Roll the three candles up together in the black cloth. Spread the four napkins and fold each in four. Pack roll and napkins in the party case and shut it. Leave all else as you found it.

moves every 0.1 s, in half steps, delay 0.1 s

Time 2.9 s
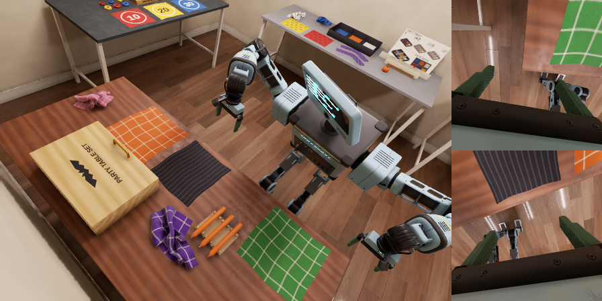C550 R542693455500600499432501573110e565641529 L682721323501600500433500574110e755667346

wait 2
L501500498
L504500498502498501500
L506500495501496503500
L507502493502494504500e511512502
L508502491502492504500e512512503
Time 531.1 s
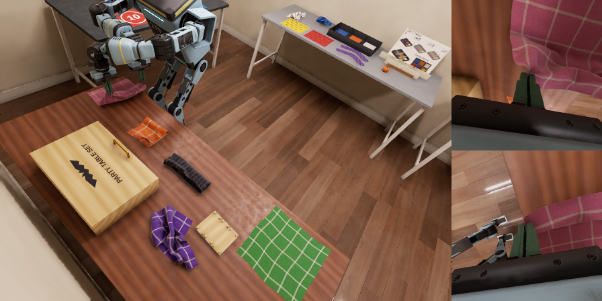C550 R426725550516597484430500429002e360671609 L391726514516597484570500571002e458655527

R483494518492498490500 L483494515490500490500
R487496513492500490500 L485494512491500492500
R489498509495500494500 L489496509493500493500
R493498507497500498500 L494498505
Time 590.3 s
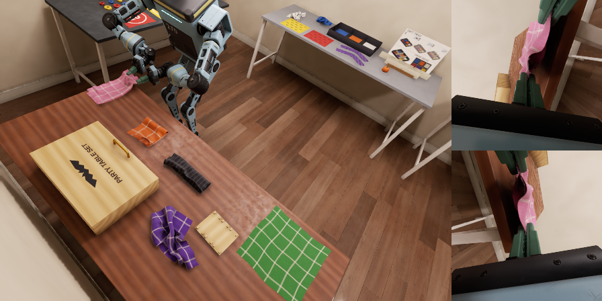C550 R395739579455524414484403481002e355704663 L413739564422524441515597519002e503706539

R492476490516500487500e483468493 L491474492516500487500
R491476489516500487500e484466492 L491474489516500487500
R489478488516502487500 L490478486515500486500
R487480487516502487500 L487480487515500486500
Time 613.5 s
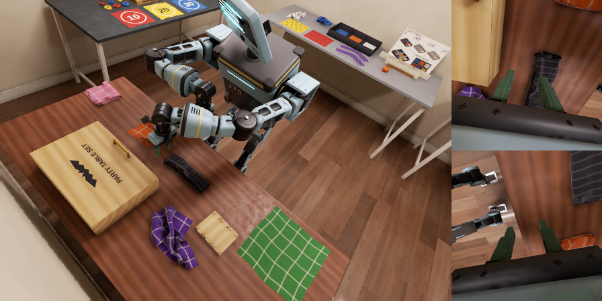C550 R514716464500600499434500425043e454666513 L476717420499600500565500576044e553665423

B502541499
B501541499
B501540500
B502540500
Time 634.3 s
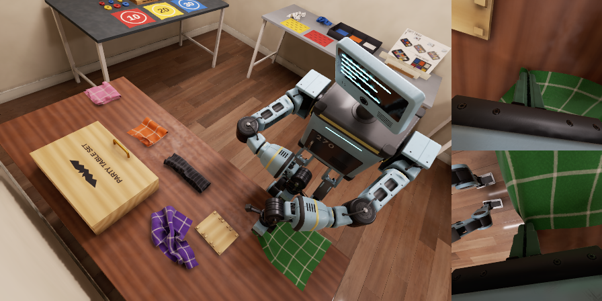C550 R620747389500600501435501424002e563688442 L586749352500600500565500576002e662684351

R504492498502500504500 L502490497502500504500
R505488496504500505500 L505488496504500505500
R506482492505500506500 L507482493505500506500
R507478490506500509500 L508476491506500509500
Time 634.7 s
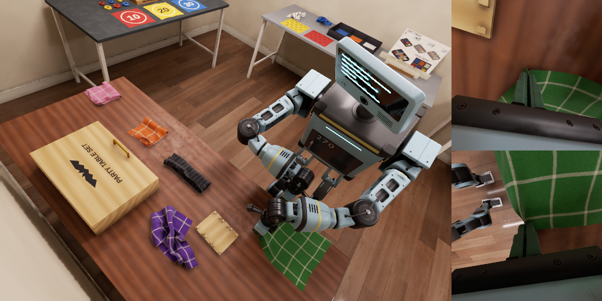C550 R620745389498600502435500424002e565689441 L586747351498600502565500576002e664683349

R508474488506500509500 L510474490506500509500
R511474488505500506500 L511474488507500507500
R512476489505500506500 L511476488505500506500
R511476488505500506500 L512476489505500506500
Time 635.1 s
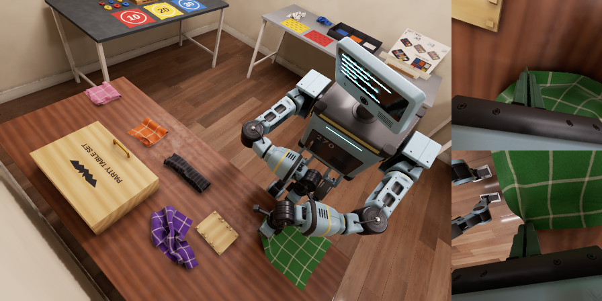C550 R623740386492599507435500424002e569685433 L588741349492599507565500576002e671682341

R512476486504500505500 L513476487504500505500
R512476486504500505500e515476474 L513476487504500505500
R513476487504500505500e516462470 L513476487505500503500
R515478486504500505500e517462471 L515478486505500503500
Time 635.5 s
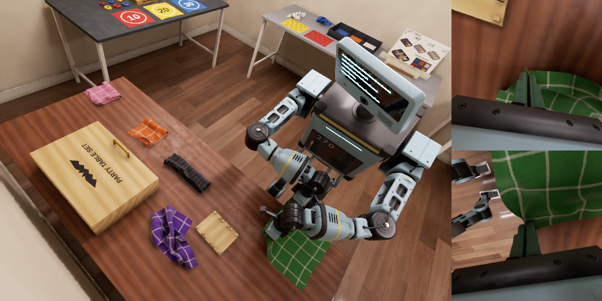C550 R625734384488599510436500424002e573679427 L591736346488599510565500576002e676681337

R516480484502500504500e520474475 L516480484504500505500
R517482482502500504500e520478477 L516482484
R517482482503500502500e521468476 L517484485503500502500
R517482482503502502500e524466475 L517482485503500502500
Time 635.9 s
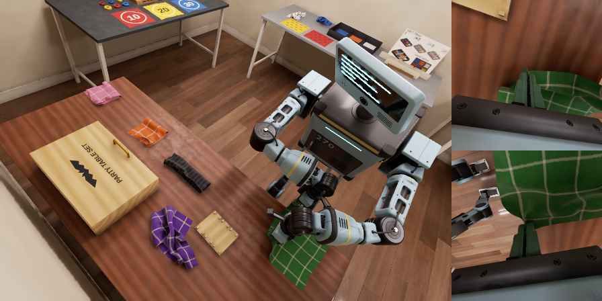C550 R629730380485598512436500423002e578673421 L595732343485598512565500576002e681680333

R517482482502502504500e525476478 L520484482502500504500
R517484482502500504500e522482481 L517482482502500504500
R517484482e525494481 L518484481503500502500
R520486482503500502500e527504482 L518486484503500502500
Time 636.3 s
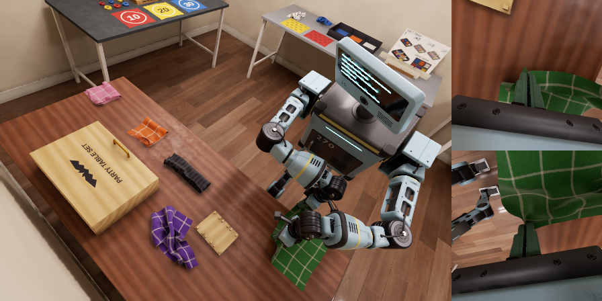C550 R633726377483597515435500424002e583669417 L598728339482597514564500577002e686680330

R520488482502500504500e530502481 L520488482502500504500
R520490482504500505500 L521490480504500505500
R521490480504500505500 L521490480
R519492479502500504500 L521494480503500502500
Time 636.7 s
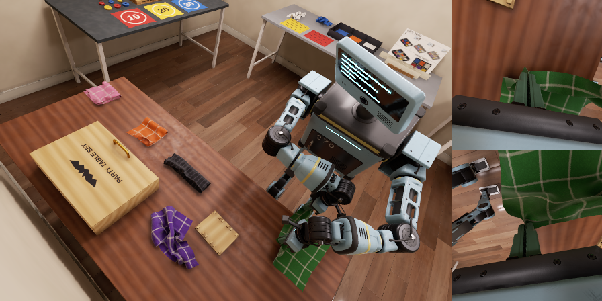C550 R637724373480597517435500424002e588669414 L602726336480597516564501576002e690679328

R519492479502500504500 L520492482504500505500
R519494479502500504500 L521494480504500505500
R520494482502500504500 L520494482504500505500
R516494484502500504500 L516494484
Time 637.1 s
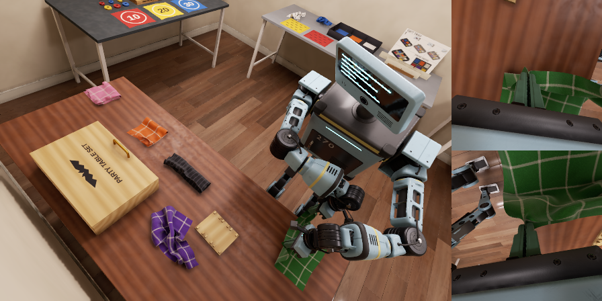C550 R641722369478596519435500424002e595668410 L607724331477595519564500577002e696680326

R513496487502500504500 L513496487502500501500
R510498490 L508498491502500501500
R504498493e509508497 L506500495502500501500
hold
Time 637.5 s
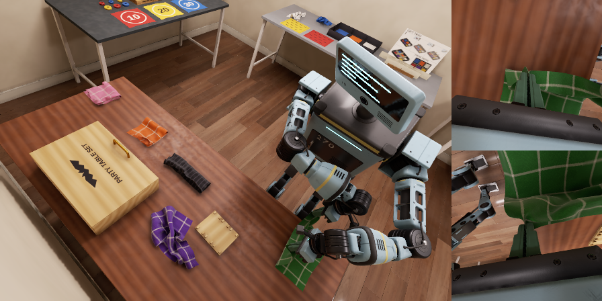C550 R644722366475595521435500424002e601667408 L610723329475595521564500576002e700680324

L500500500
hold
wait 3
L499500502
R498500503 L496500502 B500501500
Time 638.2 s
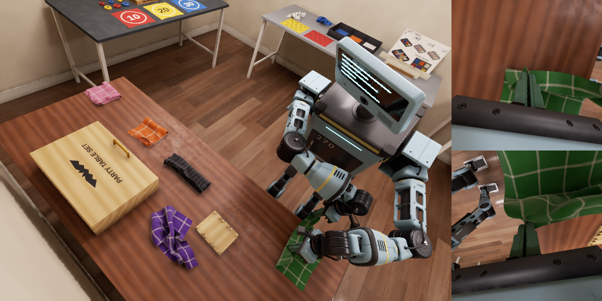C550 R644721366475595521435500424002e601668408 L610723328475595521564500577002e700680324

R497500505 L495500504 B500503500
R494500505 L495500504 B500504500
R494500505 L494500505 B500505500
R490500508 L490500508 B500506501
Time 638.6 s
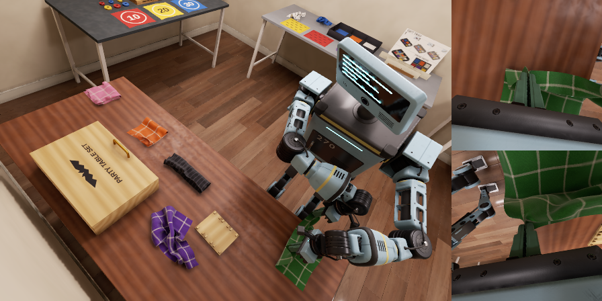C550 R644721366475595520435500424002e601668407 L610723328475595521564500577002e700680324

R489500509 L489500509e490492500 B500506501
R489500509 L488500511 B500507501
R488500511 L487498513 B500509500
R485500514 L484498513500502500500 B500510500
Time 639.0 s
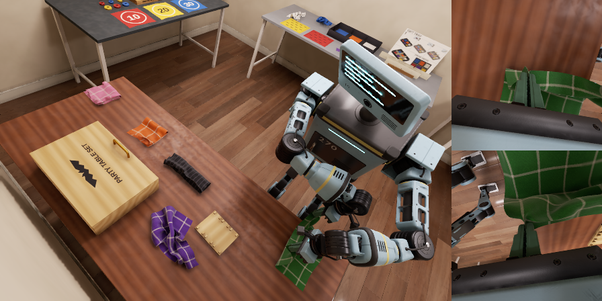C550 R644721366475595520435499424002e600669406 L610723328475595521564500577002e700679322

R484500513 L484500513 B500510501
R482500516 L482502516 B500511501
R480500518 L479500517 B500512501
R480500518 L479500517 B499513501
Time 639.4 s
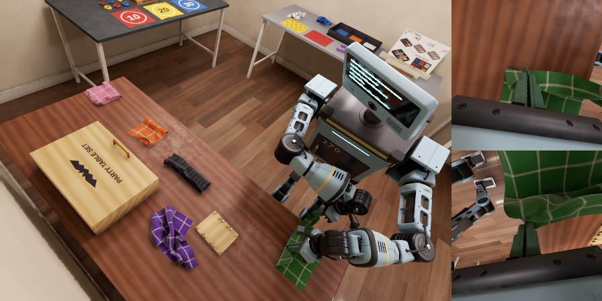C550 R644721366475595520435499424002e599669405 L610723328475595521565500576002e700679321

R479500517503500499500 L479500517 B499514501
R478500519 L478500519 B500514501
R477500520 L477500520 B500515501
R474502521 L474500521 B500515501
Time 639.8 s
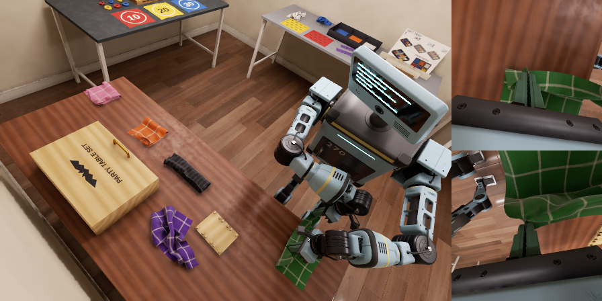C550 R644721366475595521436500423002e598670404 L610723328475595521564500576002e700679319

R475500522 L474500524 B500516501
R477500523500502500500 L474500524 B500516501
R474500524 L473500523 B499516501
R473500523 L473500523 B499517501
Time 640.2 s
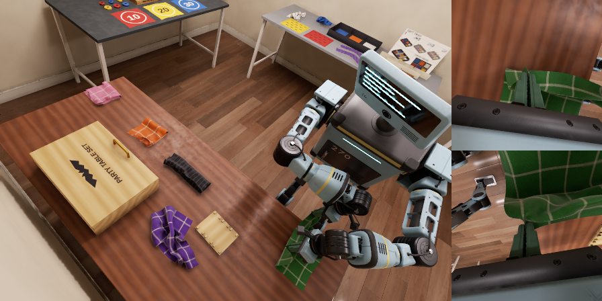C550 R644721366475595521435500424002e598670403 L610723328475595521564500577002e700679318

R472500524 L473500523 B500517501
R473500523e474492521 L473500523500502500500 B500517501
R473500523 L470500523 B500517501
R472500524 L472500524 B500517501
